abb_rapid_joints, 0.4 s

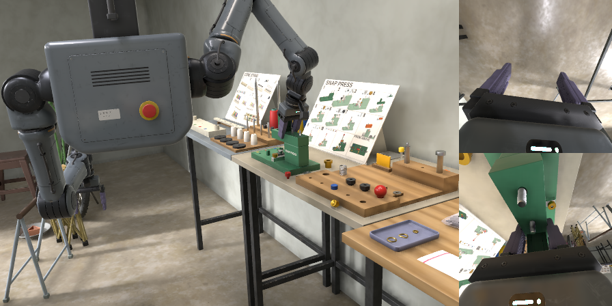R joints 143 21 111 129 52 7 112, 292 -528 923, 41 10 -91, -24 97 0, 44. L joints 7 0 -4 95 3 -102 2, 469 221 673, 0 0 -100, 0 100 0, 94. Torso joints 330. Base. Camera -1126 -71 1268, 95 -16 -26, -19 -98 -7
T_ROB_R: MoveAbsJ [143.4,20.9,111.3,129.0,52.2,7.4,112.2], vmax, fine, tool0;
T_ROB_R: g_MoveTo 43.7;
T_ROB_L: MoveAbsJ [6.5,0.0,-4.3,95.0,2.7,-101.5,1.7], vmax, fine, tool0;
T_ROB_L: g_MoveTo 94.0;
Set_torso [330.3];
Set_base [0.0,0.0,0.0];

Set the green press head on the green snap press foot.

T_ROB_R: MoveAbsJ [143.3,20.9,111.3,129.0,52.2,7.4,112.2], vmax, fine, tool0;
T_ROB_R: g_MoveTo 54.7;
Set_base [-0.1,0.0,0.0];
